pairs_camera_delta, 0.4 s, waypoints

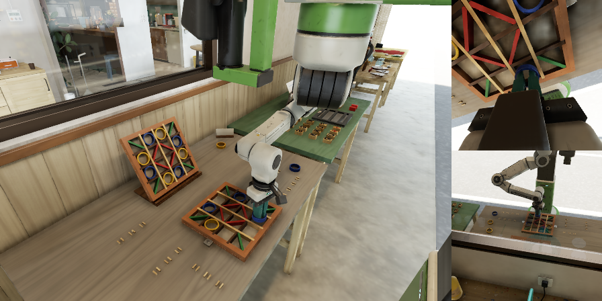R 113 213 832, -2 86 51, 78 -31 55, 11. Base. Camera 650, 2 -86 -51

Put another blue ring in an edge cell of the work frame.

position x=+0 y=+3 z=+2 rotation rx=-0.1 ry=+0.0 rz=+0.0 grip=+3 | base forward=+0 left=+0 turn_left=+0.0
